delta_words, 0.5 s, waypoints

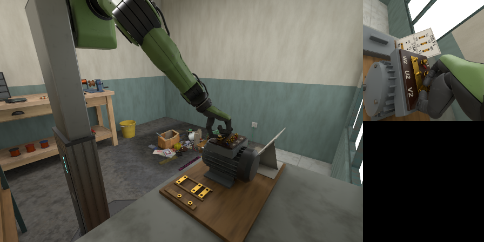R 150 279 598, 7 97 -23, 99 -4 13, 4, tips 18 33 106, 18 59 108, 7 43 74, -10 40 65. Base. Camera 469, 0 32 95, 100 1 0

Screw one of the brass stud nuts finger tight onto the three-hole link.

R left 1 tipaway 2 cw 6 tipright 1 close 3t500505498i501494497m500500494r500500494 B500500500
